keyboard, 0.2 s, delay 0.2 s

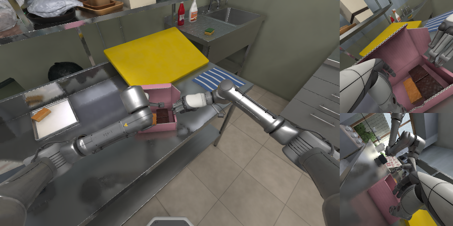R 44 560 498, -58 78 23, -80 -50 -32, 30, tips 15 28 134, 26 74 135, 7 73 136, -10 44 71. L -111 532 469, 0 100 5, 11 5 -99, 60, tips 10 2 133, 16 -101 135, 7 -47 78, -11 -44 69. Base. Head 0 49. Camera 1478, 0 75 66, 100 0 0

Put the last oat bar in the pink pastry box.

R> x2 L> a40 r4 s16 i2 e1 j1 x2 middle 0 0 1
